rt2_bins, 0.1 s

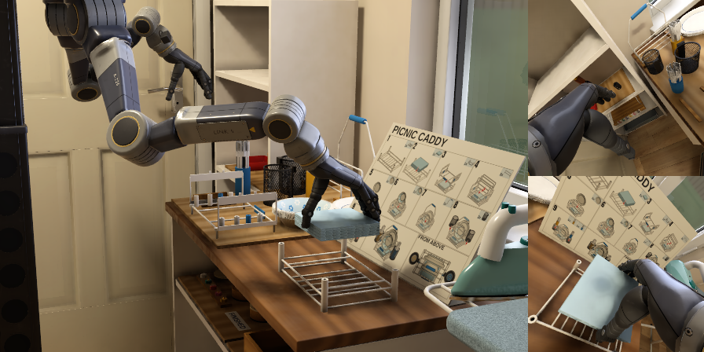R 456 -597 128, 3 0 -100, 100 -4 3, 96, tips 15 -20 119, 21 113 121, 4 113 122, -12 113 119, -28 103 103. L 405 220 274, 0 0 -100, -100 0 0, 96, tips 15 12 123, 21 -106 124, 4 -106 125, -13 -107 122, -28 -104 102. Base. Camera -185 -1787 530, 37 90 -23, 93 -38 0

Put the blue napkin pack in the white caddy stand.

0 127 125 115 128 128 128 0 128 128 128 128 128 128 128 128 128 128 128 128 128 128 128 128 128 128 128 128 128 0 128 128 128 128 128 128 128 128 128 128 128 128 128 128 128 128 128 128
